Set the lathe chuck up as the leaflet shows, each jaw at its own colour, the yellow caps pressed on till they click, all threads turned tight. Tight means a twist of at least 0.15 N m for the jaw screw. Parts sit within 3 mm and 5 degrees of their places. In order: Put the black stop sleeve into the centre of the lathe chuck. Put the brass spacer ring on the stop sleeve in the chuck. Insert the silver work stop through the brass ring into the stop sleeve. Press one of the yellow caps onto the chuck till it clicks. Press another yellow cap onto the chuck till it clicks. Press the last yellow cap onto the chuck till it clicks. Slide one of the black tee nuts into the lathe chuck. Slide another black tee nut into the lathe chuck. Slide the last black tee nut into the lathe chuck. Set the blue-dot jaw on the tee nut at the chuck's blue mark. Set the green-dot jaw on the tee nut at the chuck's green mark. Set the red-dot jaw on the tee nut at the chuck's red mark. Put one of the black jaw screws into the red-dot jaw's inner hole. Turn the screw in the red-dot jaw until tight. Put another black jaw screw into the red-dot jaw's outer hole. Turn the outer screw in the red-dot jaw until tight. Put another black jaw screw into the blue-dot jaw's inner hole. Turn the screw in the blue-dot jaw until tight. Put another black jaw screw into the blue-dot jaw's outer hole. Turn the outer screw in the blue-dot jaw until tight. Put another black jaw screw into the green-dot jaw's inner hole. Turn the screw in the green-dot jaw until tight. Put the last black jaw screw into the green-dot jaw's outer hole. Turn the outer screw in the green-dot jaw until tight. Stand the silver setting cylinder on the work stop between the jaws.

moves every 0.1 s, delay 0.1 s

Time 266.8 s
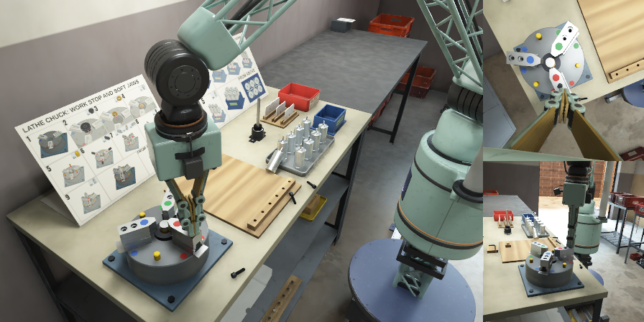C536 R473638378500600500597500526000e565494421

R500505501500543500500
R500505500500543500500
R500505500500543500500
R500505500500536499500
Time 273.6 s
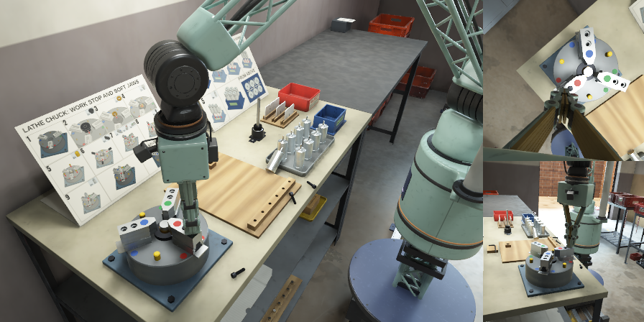C536 R473639378500600500484500599000e565494421

R501499500500501500512
R504497501500502500500
R508496501500503500500
R507497501
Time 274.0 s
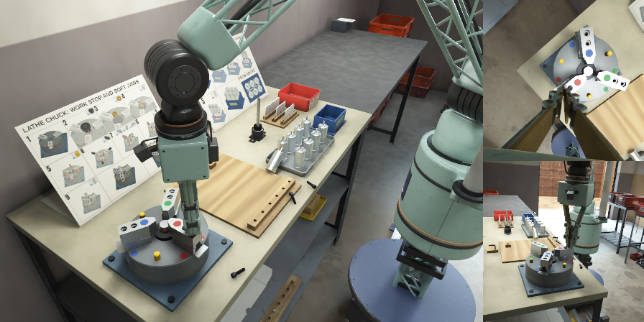C536 R474638378500600500485500599017e566492421

R503500501
R500503500
R499505500
hold
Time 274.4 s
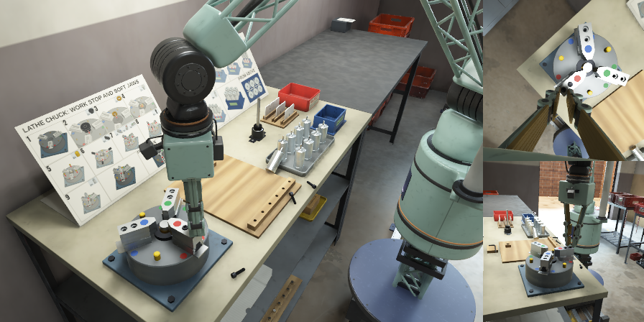C536 R475638378500600500487500599018e566492421

hold
hold
hold
R500502500
R500504500500500500482
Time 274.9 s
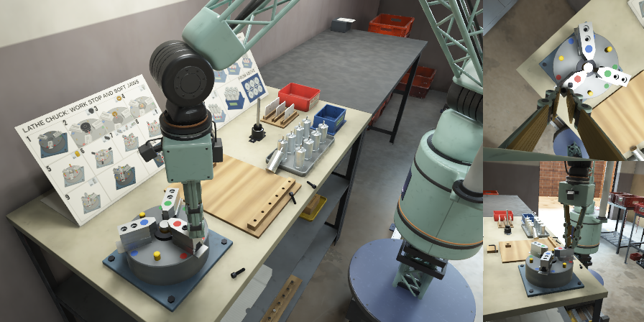C536 R475639378500600500487500599018e566492421

hold
hold
hold
hold
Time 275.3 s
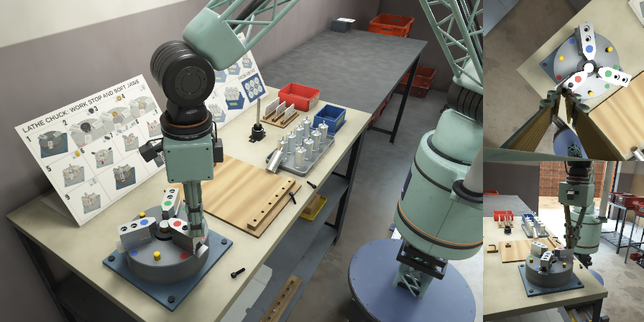C536 R475639378500600500487500599011e566492421

hold
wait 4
R500504499500517500500
R500504498500534500500
R500504497500542499500
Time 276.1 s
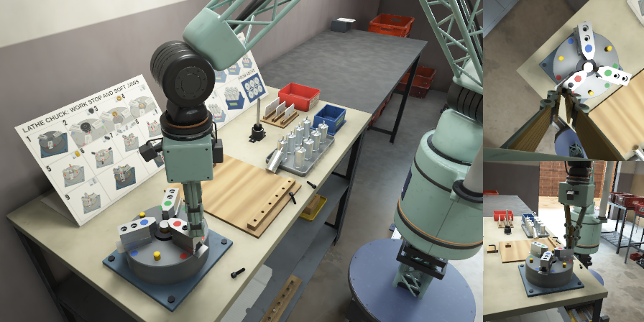C536 R475639378499600500502500600010e566493421

R499504497500542499500
R499504498500542500500
R498504498500541500500
R498504498500541500500
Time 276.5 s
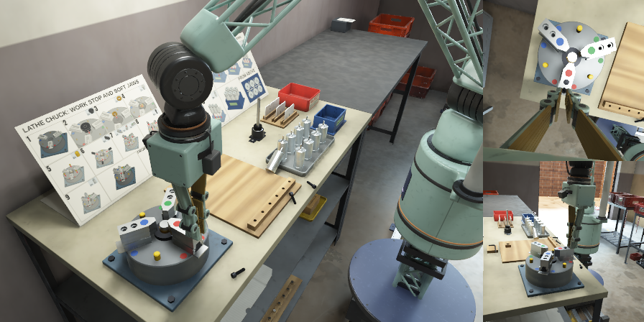C536 R475639376500600500559500581010e566493420

R497504498500542500500
R497504499500542500500
R497504499499542500500
R498504500500531500500
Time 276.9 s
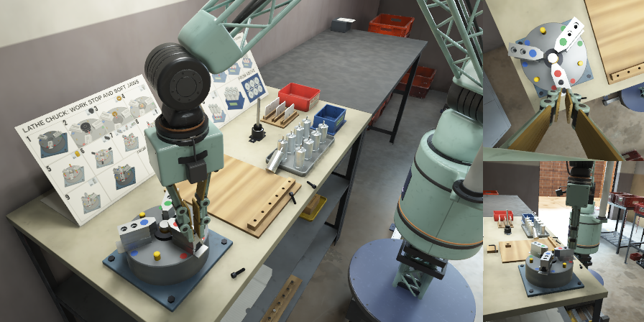C536 R474639376500600500594499533010e565495420

R499504500500515500500
R500504501500504500500
hold
R500500500
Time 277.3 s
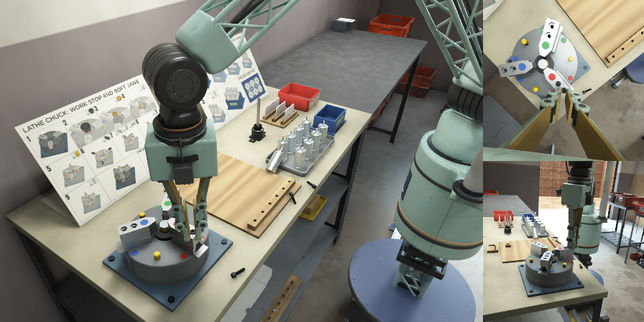C536 R473639376500600500599500513010e565495420

hold
hold
hold
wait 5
R500500500500500500510
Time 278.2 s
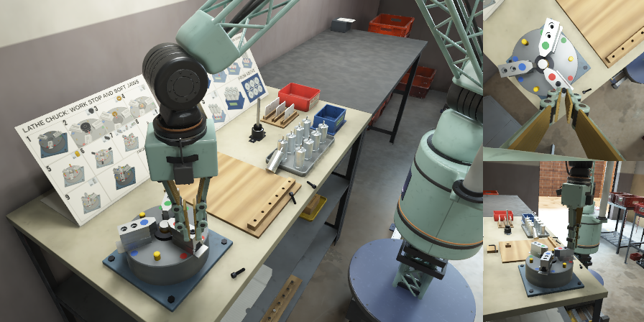C536 R473639376500600500599500513010e565495420

R500500500500500500507
hold
hold
hold
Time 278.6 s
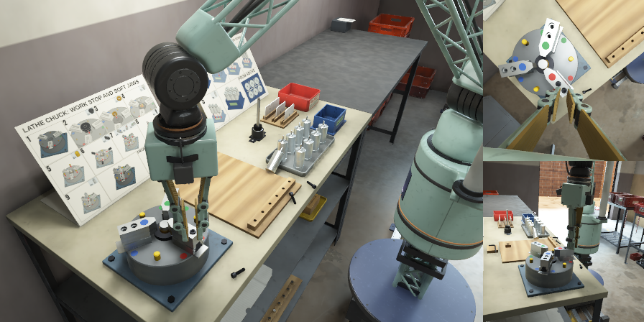C536 R473639376500600500599500513018e565494420

hold
R501501500500495500500
R502501501500480500500
R503501501500465500500
R503501502500459500500
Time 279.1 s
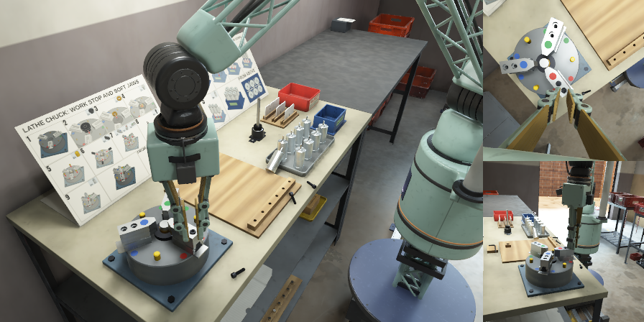C536 R474639376500600500595500531018e565494420

R502501502500458500500
R502501503500458500500
R502501503500459499500
R502501503500459499500
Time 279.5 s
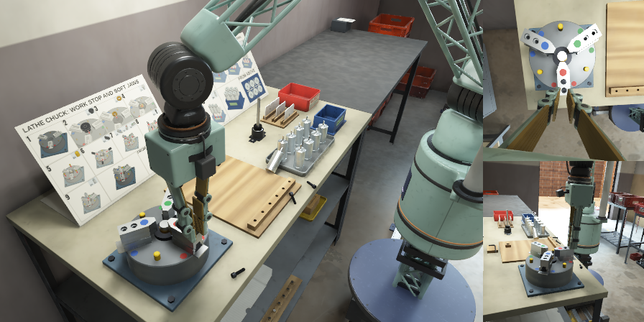C536 R475639377500600500560500580018e566493420

R501501503500458500500
R501501503500459500500
R500501503500460500500
R499501502500472500500
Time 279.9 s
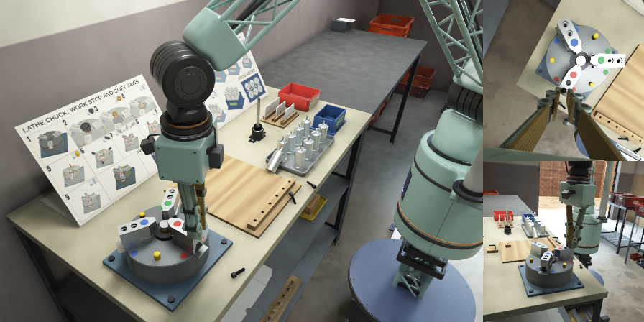C536 R475639378500600500504500600018e566492421

R499501501500488500500
hold
hold
R499502500
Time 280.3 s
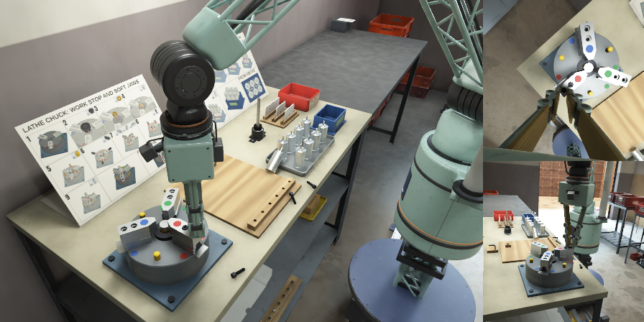C536 R475639378500600500486500599018e566492421

R499504500500501500491
R499504500500501500491
R499504500500501500491
R500504499500501500484
hold
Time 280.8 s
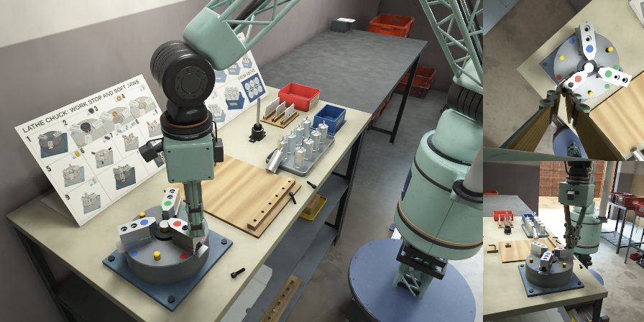C536 R475639378500600500486500599012e566492421

hold
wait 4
R500504499500517499500
R499504498500534499500
R499504497500542500500
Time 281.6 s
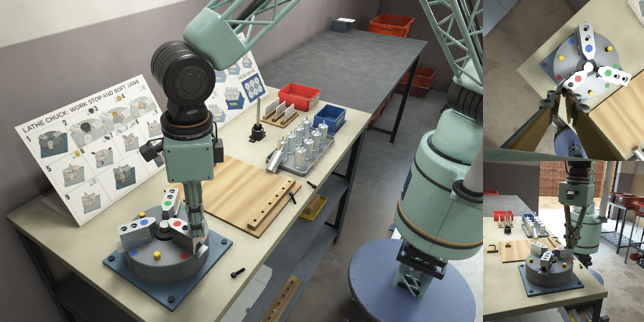C536 R475639378500600500501500600012e566493421

R499504497500543500500
R498504497500543500500
R498504498500543500500
R497504498500543500500
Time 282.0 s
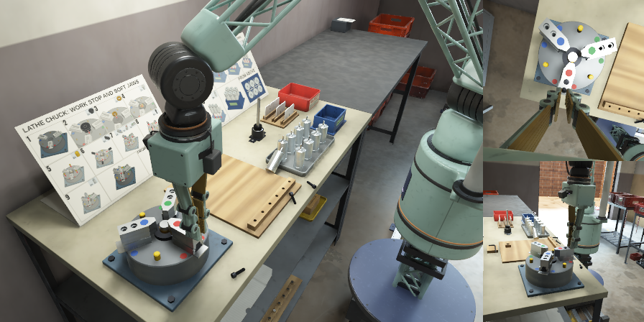C536 R475639376500600500558500582012e566493420

R497504499500543500500
R497504499500542500500
R497504499500542500500
R497504500500532500500
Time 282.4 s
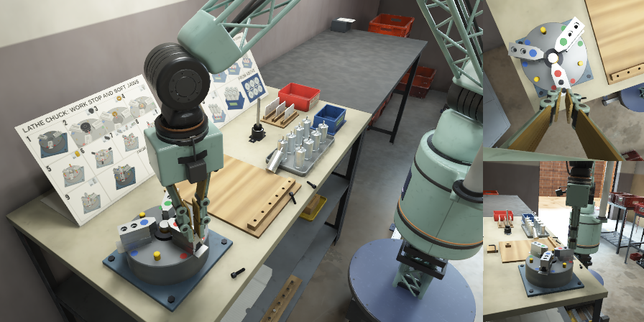C536 R474639376500600500591500541011e565494419

R499504500500517500500
hold
hold
R500500500500500500500
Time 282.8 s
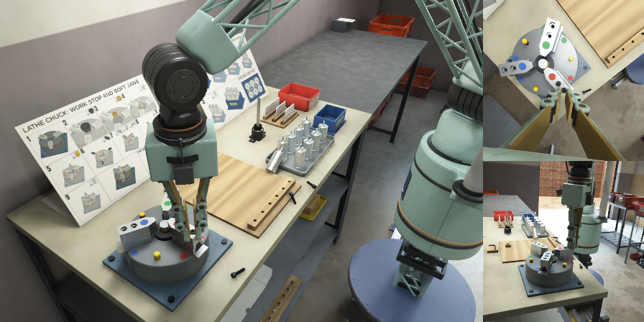C536 R473639375500600500599500514010e565495419

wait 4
R500500500500501500510
R500500500500501500507
hold
R500501500500500500500
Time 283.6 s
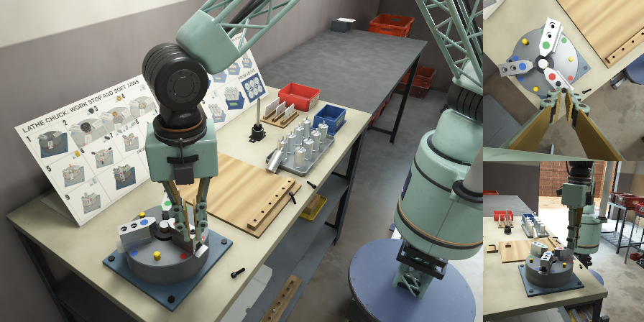C536 R473639375500600500599500514020e565494419

hold
hold
R501501501500493500500
R502501501500478500500
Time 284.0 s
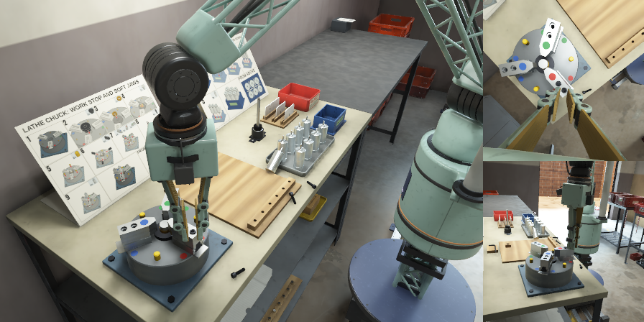C536 R473639375500600500599500514018e565494419

R503501501500464500500
R503501502500459500500
R503501502500458499500
R502501503500458499500
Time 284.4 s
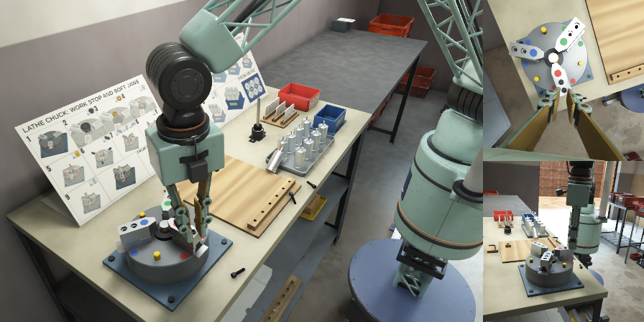C536 R474639376500600500580500560018e566493420

R502501503500459500500
R502501503500459500500
R502501503500459500500
R500501503500459499500
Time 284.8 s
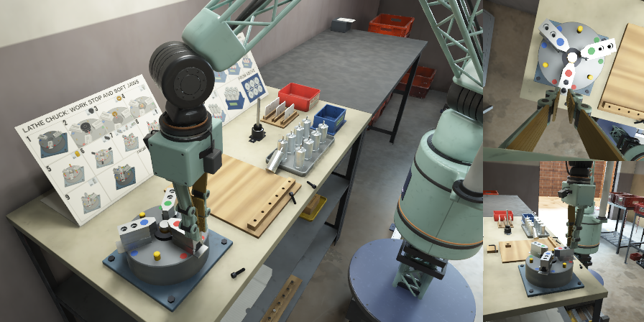C536 R475639377499600500531500595018e567492421

R500501503500462499500
R499501502500476500500
R500501501500491500500
hold
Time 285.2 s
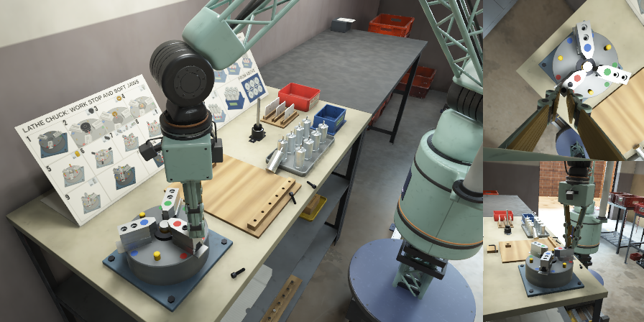C536 R475639378500600500487500599018e566492421

hold
R499502499
R499504499500500500491
R499504499500500500491
R499504500500501500491
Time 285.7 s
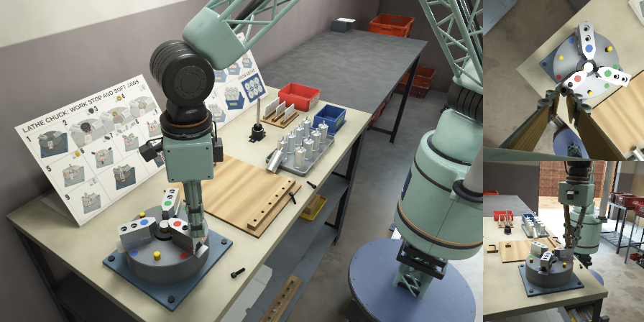C536 R475639378500600500486500599018e566492421

hold
R500504500500501500494
R500504500500500500494
R500504500500500500494
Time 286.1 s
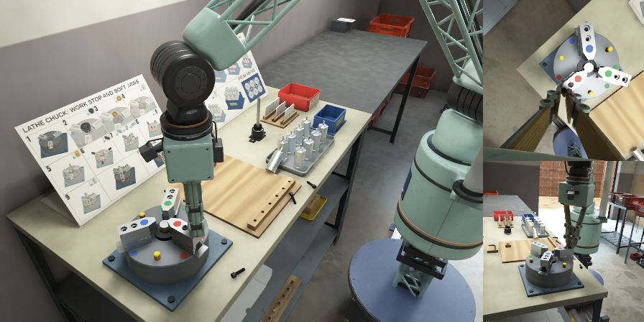C536 R475639378500600500486500599012e566492421

hold
hold
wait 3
R499504499500518499500
R499504498500535499500
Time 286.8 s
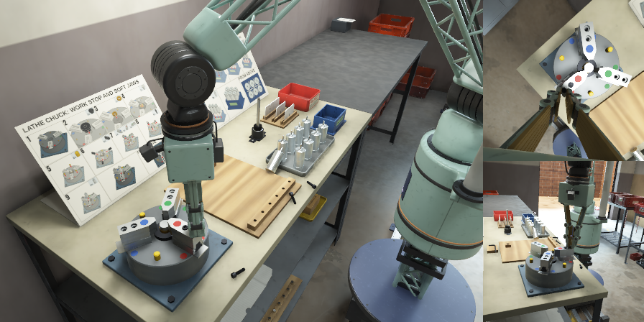C536 R475639378500600500488500599012e566493421

R499504497500542500500
R499504497500542500500
R499504497500542500500
R498504498500543500500
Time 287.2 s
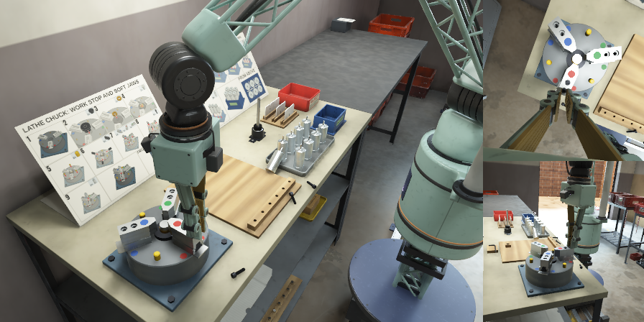C536 R475639377500600500545500589011e566493420

R498504498500543500500
R501500501500484500500
hold
hold
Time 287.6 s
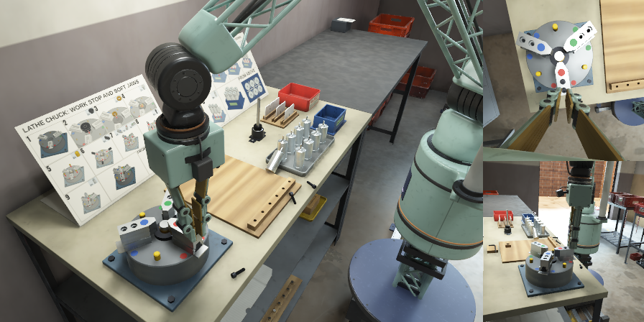C536 R475639376500600500565500576011e566493420

hold
hold
R500501500
R500502500500503500500
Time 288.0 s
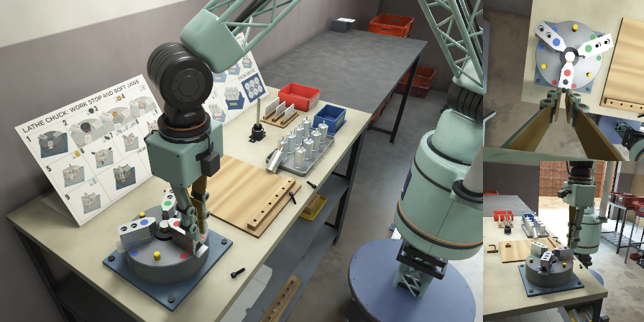C536 R475639377500600501552499585011e566493420

R499502499500512500500
R499502499500521500500
R499502499500517500500
hold
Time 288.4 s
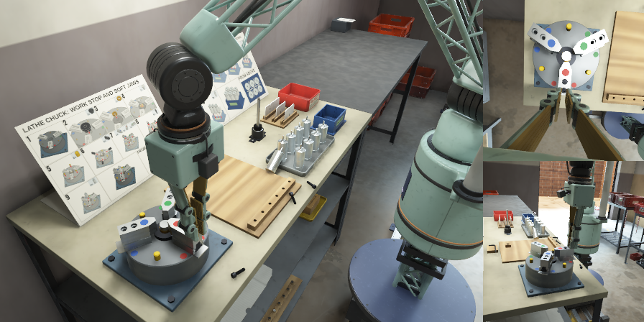C536 R475639376500600501567499574011e566494420

R500502500500502500500
hold
R500500500500500500500
hold
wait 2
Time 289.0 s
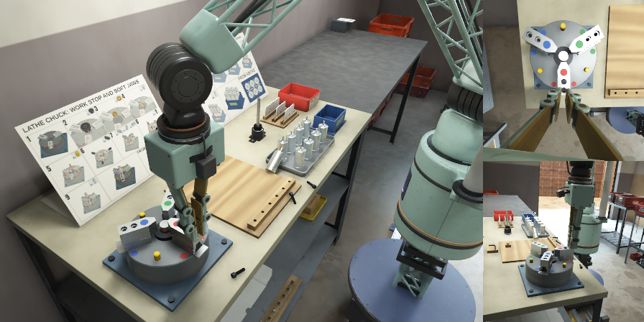C536 R475639376500600501568499573011e566494420

R500500500500500500500
hold
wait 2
R500500500500500500510
R500500500500500500507
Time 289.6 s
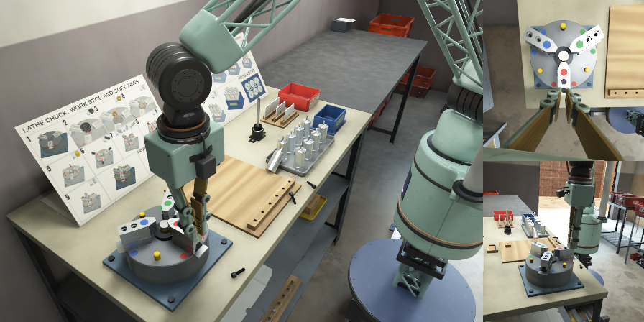C536 R475639376500600501568499573013e566494420

hold
hold
hold
hold
R504495499500497500500
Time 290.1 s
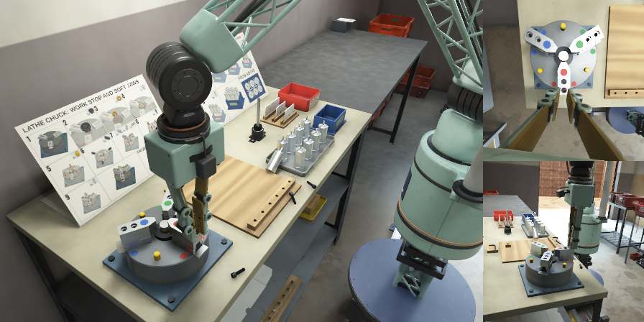C536 R475639376500600501568499573018e566494420

R509490497500490500504
R519490494500478500500
R527496492500468499500
R529503492500463499500
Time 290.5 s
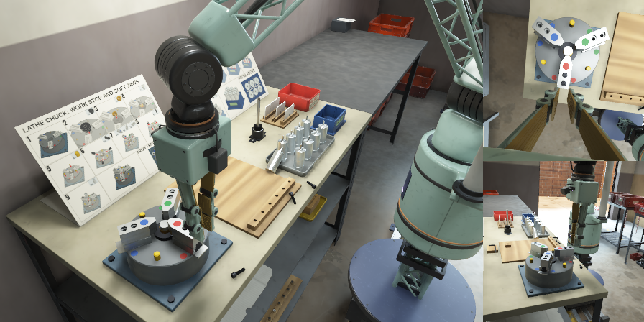C536 R482636374500600501544500590022e571489419

R525508493500462499500
R519516495500461498500
R513523496500461498500
R509530498500461498500
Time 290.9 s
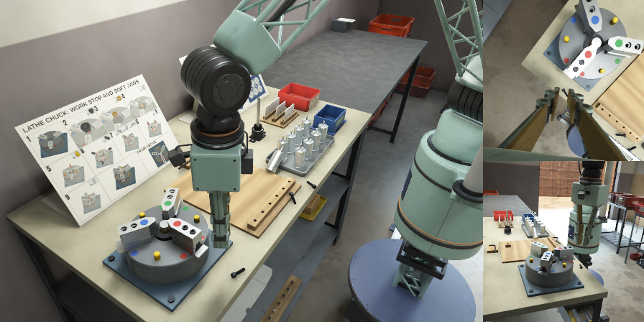C536 R490642372501600501489499599022e573488417

R507532499499463499500
R506534499499466499500
R505535499499471500500
R503529499500483500500
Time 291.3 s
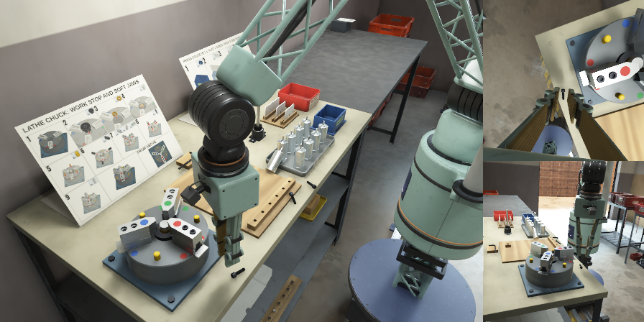C536 R493656371502600501443500582022e569494414

R502520501500493500500
R500510500
hold
R500499500
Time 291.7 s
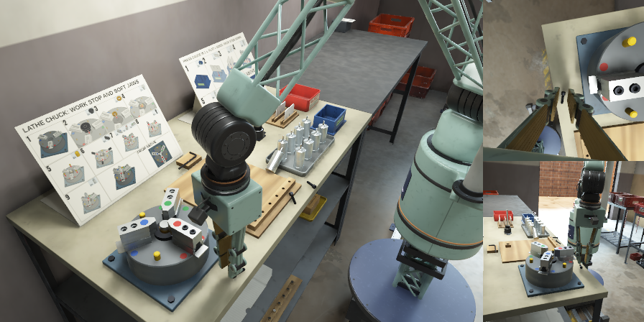C536 R493662371502600501438500578022e567496412

hold
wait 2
R500508500
R499515500499500501500
R499519500
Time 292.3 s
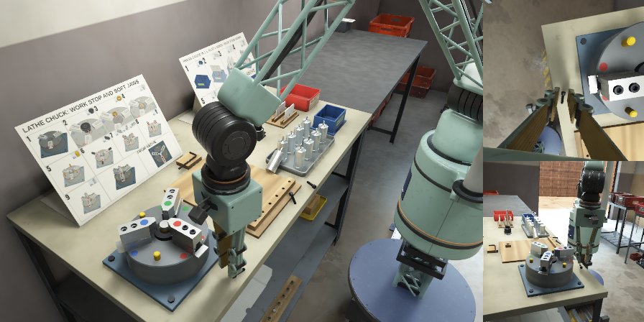C536 R493663371502600501438500578022e566498412

R500516501
R500514500
R500511500
R500506500
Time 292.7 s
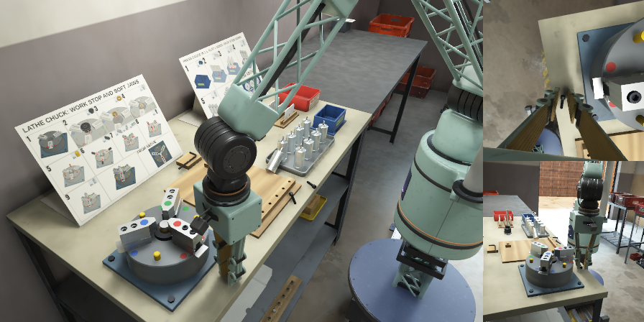C536 R493670371501600500438500578022e563501411

R500502500500500501478
hold
hold
hold
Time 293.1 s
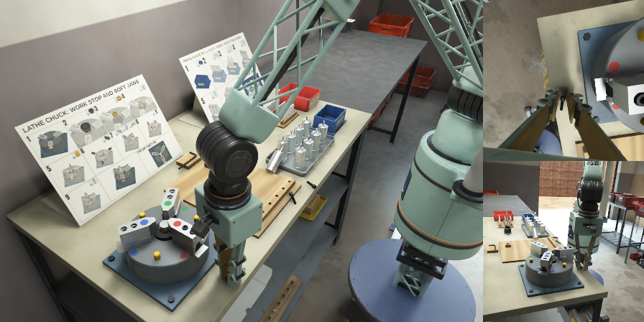C536 R493671371500600500438500578012e563501411

hold
hold
R500498500
R500489500
R500476500500502500500
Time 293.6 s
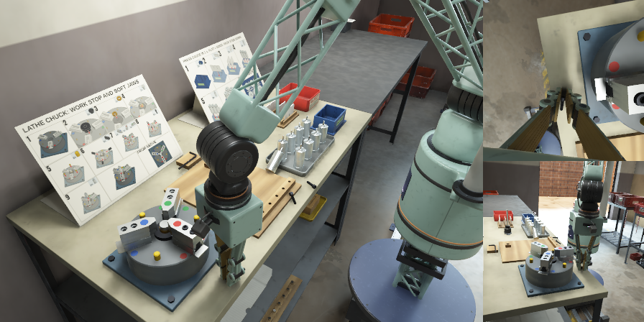C536 R493671371500600500438500578012e564500411

R500458500500510500500
R500445500500520499500
R500437500500528499500
R498437500500533500500
